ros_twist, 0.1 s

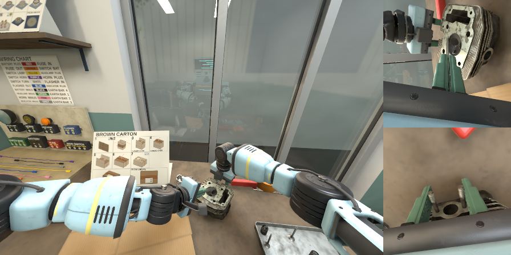R 664 -220 39, 1 1 -100, -74 -67 -2, 47. L 557 -98 145, 54 -66 -52, -34 39 -86, 1. Base. Head -7 23. Camera 205 -12 569, 91 -12 -39, -13 -99 0

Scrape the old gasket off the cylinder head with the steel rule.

right_twist: {linear: {x: 0.000, y: 0.000, z: 0.000}, angular: {x: 0.00, y: 0.00, z: 0.00}}
right_gripper: {position: 0.037}
left_twist: {linear: {x: 0.017, y: -0.020, z: -0.096}, angular: {x: 0.00, y: 0.00, z: 0.00}}
left_gripper: {position: 0.000}
cmd_vel: {linear: {x: 0.000, y: 0.000}, angular: {z: 0.00}}
head: {pan: 0.00, tilt: 0.00}
